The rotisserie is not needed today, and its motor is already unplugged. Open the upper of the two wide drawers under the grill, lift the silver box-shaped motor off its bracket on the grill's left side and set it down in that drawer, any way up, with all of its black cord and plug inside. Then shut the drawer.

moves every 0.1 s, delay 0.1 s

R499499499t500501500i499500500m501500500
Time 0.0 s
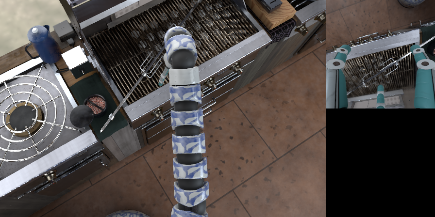C570 R516782395500600500403500523142t500418647i571541647m429541647e521719330

R501502500501500501500t500512500i490494500m510494500
R503507501503501502500
R507515502505501504500t500511500i491495500m509495500e521525494
R511521503508502506500t500507499i491495499m509495499e530532489
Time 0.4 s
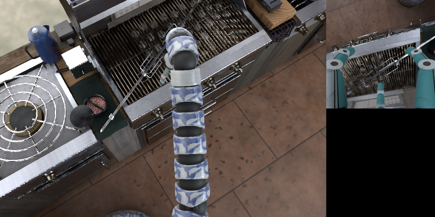C570 R517784396498600502403498524124t500430647i561535647m439535647e524723329

R514526503509503508500t500506500i491495500m509495500e537531483
R516531502510503509500t500505500i491495500m509495500e540539480
R518534501511503510500t500506500i490494500m510494500
R519535502511503511500t500507500i490494500m510494500
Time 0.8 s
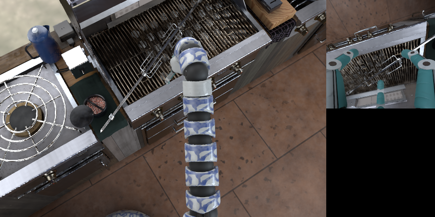C570 R522793397490599513404487526104t500437647i551529647m449529647e536735324

R521536500511504511500t500508500i490494500m510494500
R523535499511505511500t500508500i490494500m510494500
R523538496510505511500t500508500i490494500m510494500
R525537496510505511500t500508500i490494500m510494500
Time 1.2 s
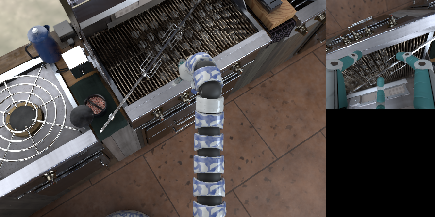C570 R529805397479595525408472528079t500447647i539522647m461522647e545754316

R526539493509504511500t500508500i489494500m511494500
R526540492509504512500t500511500i490494500m510494500
R526537491509504511500t500512500i495497500m505497500e519552473
R523534491507505509500t500512500i496498500m504498500
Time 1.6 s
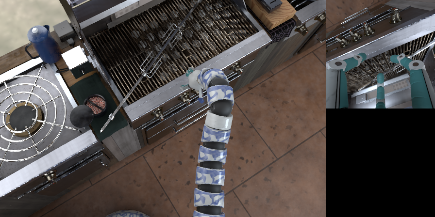C570 R538818396469588535414458529054t500459647i528516647m472516647e552772307

R518531491506504507500t500509500i499499500m501499500
R517528492505504506500t500507498i488493496m512493496
R516528492505503506500t500504500i499500500m501500500e502539487
R516531491505504507500t500508497i490495496m510494496e498544488
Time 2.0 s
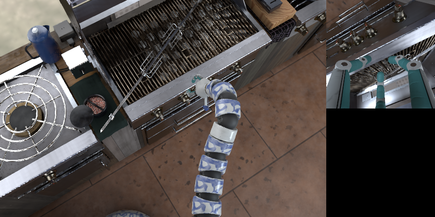C570 R544827394464583542419450530038t500469646i521512645m479512645e554784301

R518538490506505508500t500501501i505503502m495503502e496550484
R519544488506506508500i504502501m496502501e497550481
R519554486505508509500
R518560485503509509500
